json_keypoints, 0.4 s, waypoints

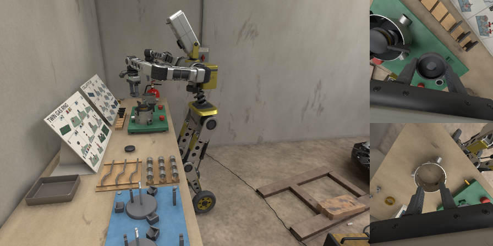R 291 -310 205, 0 0 -100, -73 69 0, 33. L 456 36 192, 0 0 -100, 35 -94 0, 57. Base. Camera 562 1429 571, -29 -87 -40, -95 31 1
{"right": {"points": [291.2, -309.5, 325.1, 309.9, -328.0, 205.1, 271.6, -291.9, 205.1]}, "left": {"points": [455.2, 36.1, 312.0, 469.3, 0.3, 192.0, 442.0, 72.6, 192.1]}, "base": [0.0, 0.0, 0.000]}

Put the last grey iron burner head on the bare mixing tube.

{"right": {"points": [291.0, -309.6, 325.1, 309.7, -327.9, 205.1, 271.5, -291.8, 205.1]}, "left": {"points": [396.2, -30.7, 300.5, 408.3, -62.1, 180.5, 384.6, 0.8, 180.5]}}
